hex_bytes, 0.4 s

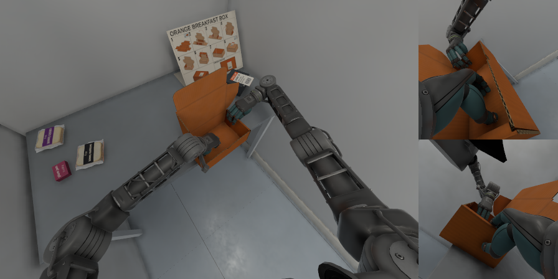R 119 584 433, -47 83 -29, -66 -55 -51, 10, tips 16 35 122, 24 59 124, 4 61 124, -12 63 121. L 0 617 296, -10 99 12, -72 1 -69, 51, tips 15 -14 125, 21 -81 125, 4 -79 125, -12 -80 122. Base. Camera 1435, 0 87 49, 100 0 0

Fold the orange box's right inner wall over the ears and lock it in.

8047EB84BC5D7FD7B4FFF80F82E7E18047EC7EF7FE7E47F17FC7F27FE8018058008008008007318008008007FA816804800800800800800800800800800
